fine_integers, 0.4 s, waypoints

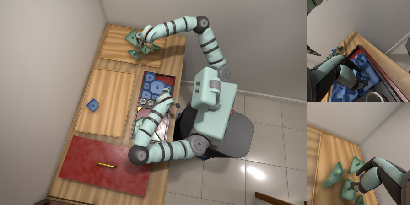R 679 -230 127, 0 0 -100, 82 -57 -1, 13, tips 13 21 104, 13 57 106, 6 36 62. L 399 2 43, -1 1 -100, -32 95 1, 13, tips 13 -20 105, 13 -56 105, 6 -37 56. Base. Camera 352 363 978, 10 -30 -95, -92 -40 3
67917,-22964,12736,-27777,-14563,14,1305,1266,2125,10435,1265,5741,10572,573,3639,6167,39874,244,4332,5171,-30957,-222,1316,1272,-2038,10480,1273,-5571,10536,552,-3657,5603,0,0,0

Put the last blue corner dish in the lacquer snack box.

67912,-22983,12734,-27786,-14702,-40,1328,1284,2081,10434,1254,5736,10569,570,3660,6096,39910,269,5170,5185,-31007,-32,1358,1274,-2132,10429,1224,-5838,10514,552,-3641,5891,8,25,-12
